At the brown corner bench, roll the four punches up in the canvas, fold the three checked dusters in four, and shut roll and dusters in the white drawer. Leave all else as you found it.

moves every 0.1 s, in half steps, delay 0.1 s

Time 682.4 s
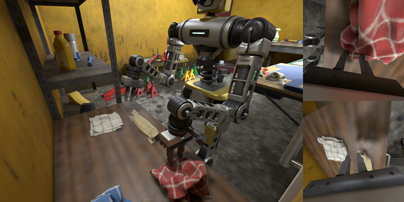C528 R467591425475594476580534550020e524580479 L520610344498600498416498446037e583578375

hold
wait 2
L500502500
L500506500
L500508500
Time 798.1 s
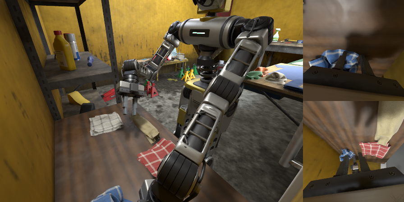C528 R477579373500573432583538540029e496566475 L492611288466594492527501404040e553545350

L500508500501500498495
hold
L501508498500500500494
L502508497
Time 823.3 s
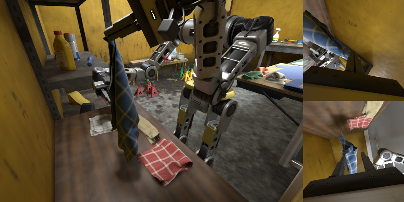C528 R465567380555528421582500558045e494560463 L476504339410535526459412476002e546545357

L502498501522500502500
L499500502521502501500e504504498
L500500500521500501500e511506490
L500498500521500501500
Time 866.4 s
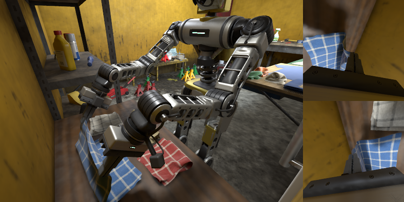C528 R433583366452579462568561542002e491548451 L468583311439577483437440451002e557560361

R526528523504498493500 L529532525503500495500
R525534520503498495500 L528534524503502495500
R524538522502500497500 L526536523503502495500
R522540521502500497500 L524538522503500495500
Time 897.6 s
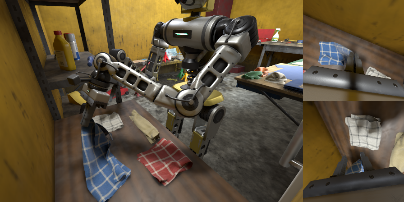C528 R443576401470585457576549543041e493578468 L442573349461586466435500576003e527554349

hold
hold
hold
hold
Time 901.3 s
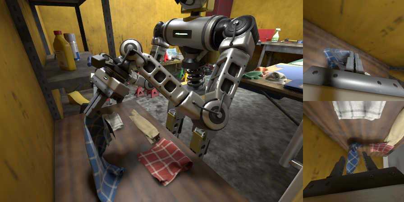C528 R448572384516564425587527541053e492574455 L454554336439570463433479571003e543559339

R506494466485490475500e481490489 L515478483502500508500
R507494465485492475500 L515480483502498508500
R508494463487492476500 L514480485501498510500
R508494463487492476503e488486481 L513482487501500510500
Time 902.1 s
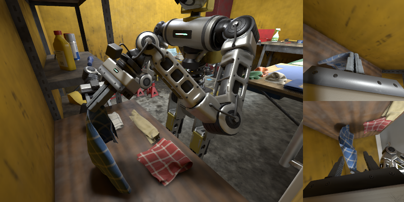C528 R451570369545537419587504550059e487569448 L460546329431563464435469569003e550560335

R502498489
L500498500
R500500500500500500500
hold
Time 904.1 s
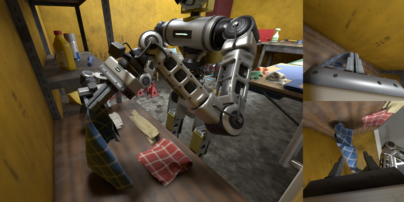C528 R452569366549531418586500551059e486568445 L461545328430562464436467569003e551560335

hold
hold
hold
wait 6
L500498500503496502500
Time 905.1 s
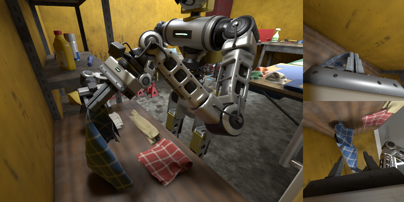C528 R452569366549531418586500551059e486568445 L461545328430562464436467569003e551560335

L502498501507492504500
L502498501509490508500
L501496503511488509500
R502500501 L501494503513486510500
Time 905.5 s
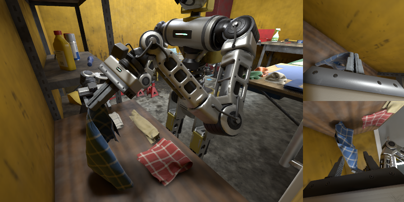C528 R452569366549531418586500551059e486568445 L461544329429560463433459562003e550561336

L502496501513484510500
L502496501513484510500
L501496503513484510500
L501496503514484511500
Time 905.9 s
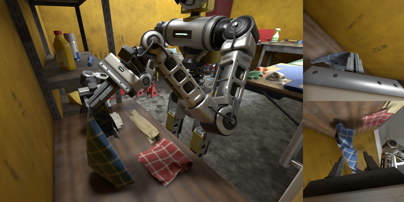C528 R452569366549531418586500551059e486568445 L461543329429559461430450551003e549563339

L502496501515486509500e491510523
L502496501514486508500
L501496503513484510500
L501494503513484510500
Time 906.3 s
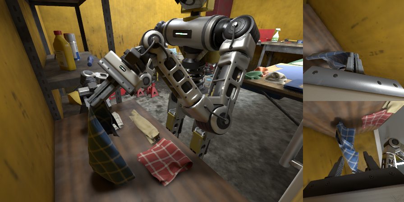C528 R452569366549531418586500551059e486568445 L462542329430558459429440537003e547565343

L502494501513484510500
L502496501513486510500
L503496502513486510500
L503496502513484510500
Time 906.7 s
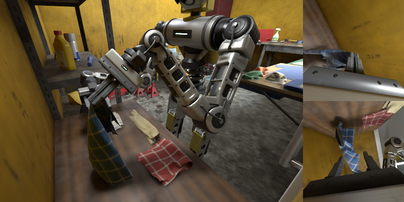C528 R452569366549531418586500551059e486568445 L462541330430557456431431520003e545566348

L501496503514484508500
L501496503514484508500
L501496503513486510500
L502496501513486510500
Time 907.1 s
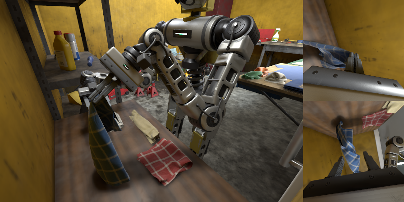C528 R452569366549531418586500551059e486568446 L462540330431556454435425505003e543567351

L502496501513484510500
L502496501513484510500
L501496503514484511500
L502494501514484511500
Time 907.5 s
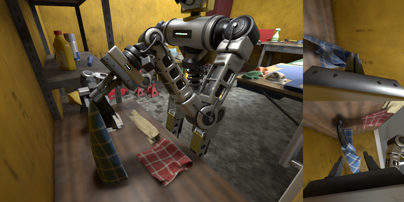C528 R452569366549531418586500551059e486568446 L463540331433556452440420492003e541568354

L502496501513486510500
L502498501510490506500
L501498503507492504500
hold
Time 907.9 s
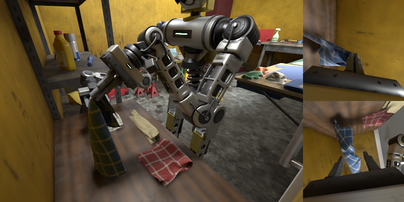C528 R452569366549531418586500551059e486568446 L463539331434556450447418479003e539568358

L500498500502498501500
hold
L500500500
hold
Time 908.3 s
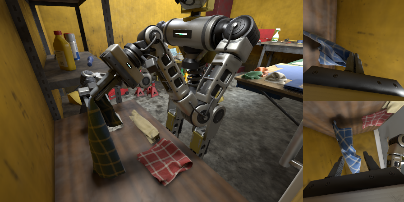C528 R452569366549531418586500551059e486568446 L463539331434556450447418477003e539568358

hold
hold
hold
hold
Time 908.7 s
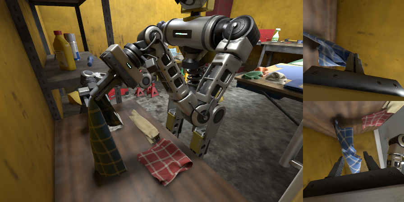C528 R452569366549531418586500551059e486568446 L463539331434556450447418478003e539568358

hold
hold
hold
hold
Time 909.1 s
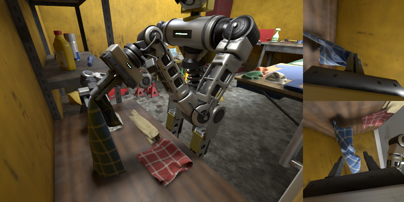C528 R452569366549531418586500551059e486568446 L463539331434556450447418478003e539568358

hold
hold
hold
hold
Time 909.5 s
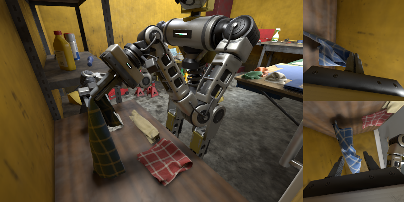C528 R452569366549531418586500551059e486568446 L463539331434556450447418478003e539568358

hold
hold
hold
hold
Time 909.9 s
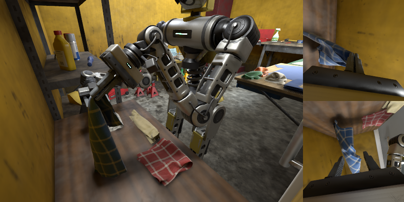C528 R452569366549531418586500551059e486568446 L463539331434556450447418478003e539568358

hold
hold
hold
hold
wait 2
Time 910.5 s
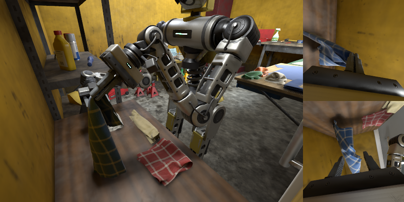C528 R452569366549531418586500551059e486568446 L463539331434556450447418478003e539568358

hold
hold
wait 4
R499500509502504501503 L499506502
R500500516503510502505e513518522 L496512502501500498500
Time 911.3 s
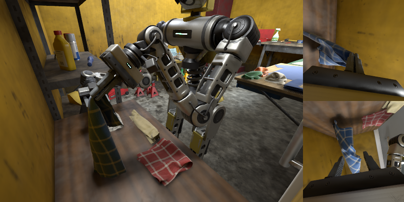C528 R452569366549531418586500551059e486568446 L463539331434556450447418478003e539568358

R501500526506518501500 L492518505502502497500
R501500533508522502500 L489522510504502498500e501506514
R501502536509524505500 L486524515504502498500
R500502538509524505505 L483522516502502497500
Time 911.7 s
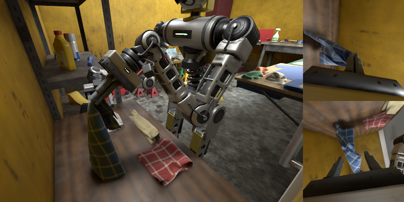C528 R452569373533537414593500536064e493574452 L461544333435559452445420477003e539570361

R500502538508524502500 L480520518502502497500
R499504537506522501500 L480518521502502497500
R498502522e514510527 L489510514
R498500508500504500500e491506530 L495502504
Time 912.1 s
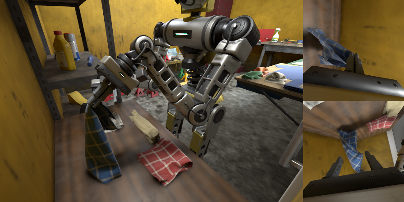C528 R452570380520542411598500522069e500577456 L457547337435561454443421477003e539570362

R500500500500500500504e483504532
R502502513501508498500e499508532 L492506509503502499500
R497502531503518499504e523512531 L481512524504504498500
R498502538502522501500 L473514533502504497500
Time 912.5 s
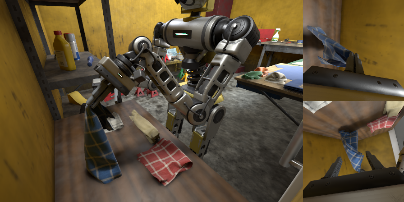C528 R452570383514543411599500515077e500579465 L455549339435562456442422476003e537569364

R495502535502522501504 L470512533501504498500
R496504530500520500500 L473512533501504498500
R493502526497518501503 L473512533501504498500
R495500523497516501500 L472508534501504498500
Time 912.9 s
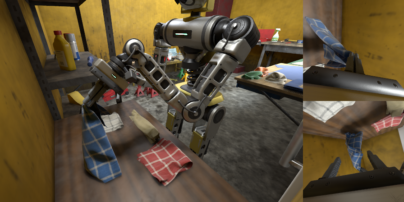C528 R451571391499543409600500499084e508581469 L449551347435563458440423478003e534568367

R496500518496516500500 L474508535501506498500
R495500516498514499500 L478506529
R497500510498510499500 L485502521502504501500
R497500505498506499500 L490500513
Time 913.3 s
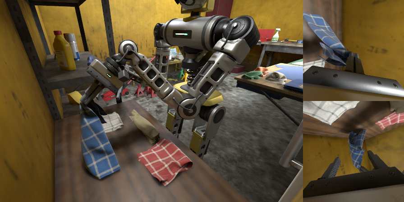C528 R450571394490541409599500489084e513582471 L444553353434564460439424479003e532567369

R497500501500502500503
hold
hold
hold
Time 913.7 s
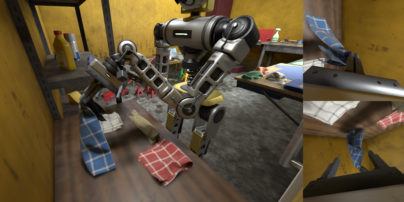C528 R449571394489541409599500488087e513582471 L443553353434564461439424479003e532567370

hold
hold
hold
hold
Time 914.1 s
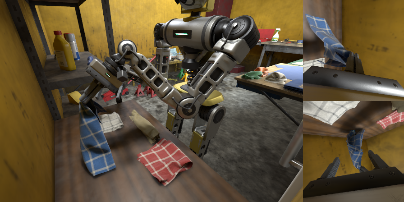C528 R449571394489541409599500488087e513582471 L443553353434564461439424479003e532567370

hold
hold
hold
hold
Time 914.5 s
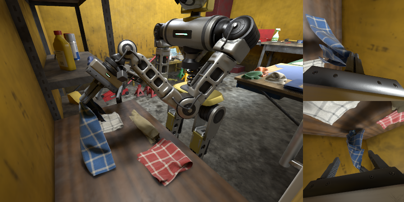C528 R449571394489541409599500488087e513582471 L443553353434564461439424479003e532567370

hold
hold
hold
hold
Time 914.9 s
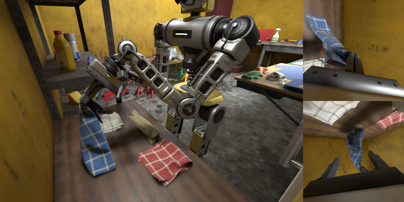C528 R449571394489541409599500488087e513582471 L443553353434564461439424479003e532567370

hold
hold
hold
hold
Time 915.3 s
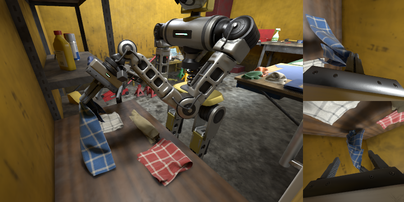C528 R449571394489541409599500488087e513582471 L443553353434564461439424479003e532567370

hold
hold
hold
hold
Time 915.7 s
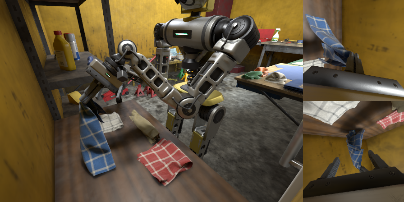C528 R449571394489541409599500488087e513582471 L443553353434564461439424479003e532567370

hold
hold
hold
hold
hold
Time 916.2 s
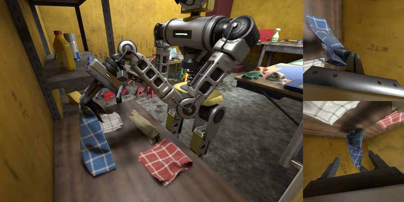C528 R449571394489541409599500488087e513582471 L443553353434564461439424479003e532567370

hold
L499502502503496499500
L498502503507492500500
L498502503512490500500
L496502502513488501500
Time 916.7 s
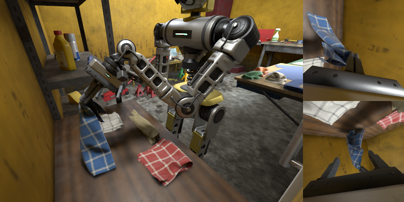C528 R449571394489541409599500488087e513582471 L443553354436566461440425473003e530567371

L495500504513486501500
L497502505514486499500
L497502505516486500500e489490498
L497502505515486502500
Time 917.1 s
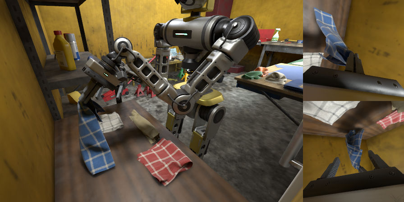C528 R449571394489541409599500488087e513582471 L442553355439569462443428460003e528565374

L495502504515486502500
L497502505515486502500e488490500
L497500505514486499500e489488487
L495502504514486499500
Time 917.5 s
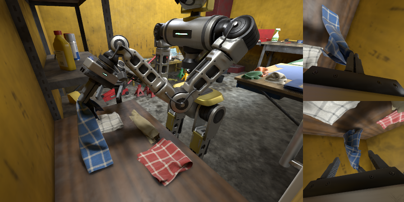C528 R449571394489541409599500488087e513582471 L441554356442573463449433446003e526563374

L494502506515486502500e489490495
L496502507515486502500e491492488
L498502503516486500500e490490494
L497502505516486500500e490490497
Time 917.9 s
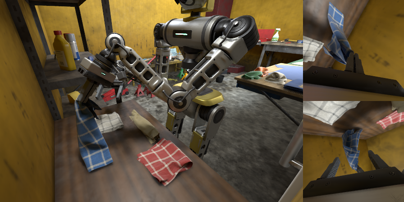C528 R449571394489541409599500488087e513582471 L440554357446577466456439434003e524561372

L497500505512488500500
L498500503507492500500e496494491
L499500502504496500500
hold
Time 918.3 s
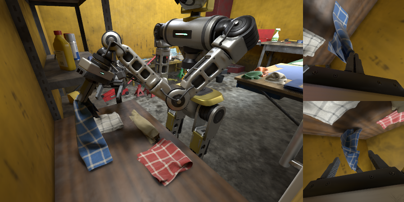C528 R449570394489541409599500488087e513582471 L440554358448579468462445426003e522559371

hold
hold
hold
hold
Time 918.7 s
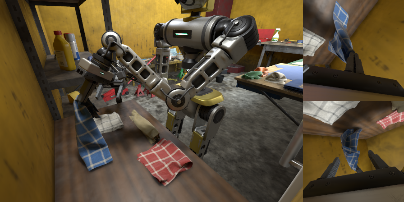C528 R449571394489541409599500488087e513582471 L440554358448579468462445426003e522559371

hold
hold
hold
hold
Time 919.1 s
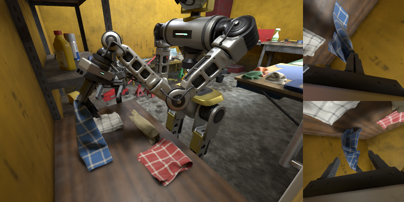C528 R449571394489541409599500488087e513582471 L440554358448579468462445426003e522559371

hold
hold
hold
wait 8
Re496500514
